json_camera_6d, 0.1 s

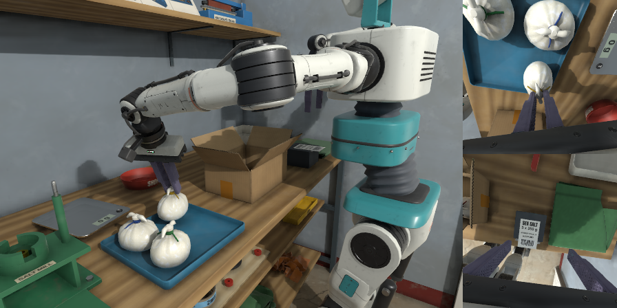R 352 -200 1215, 3 96 28, 56 -25 79, 128. L -158 91 764, 13 74 65, -97 -4 24, 17. Base. Camera 400, -3 -96 -28
{"right": {"position": [0.352, -0.200, 1.215], "rotation": [-0.825, -0.140, 0.548, 0.565, -0.247, 0.787], "gripper": 0.128}, "left": {"position": [-0.158, 0.091, 0.764], "rotation": [-0.205, 0.666, -0.717, -0.970, -0.039, 0.242], "gripper": 0.017}, "base": [0.000, 0.000, 0.000]}

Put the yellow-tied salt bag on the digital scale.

{"right": {"position": [0.352, -0.200, 1.215], "rotation": [-0.825, -0.141, 0.548, 0.565, -0.246, 0.788], "gripper": 0.128}, "left": {"position": [-0.166, 0.060, 0.756], "rotation": [-0.073, 0.675, -0.734, -0.995, 0.004, 0.102], "gripper": 0.000}, "base": [0.000, 0.000, 0.000]}
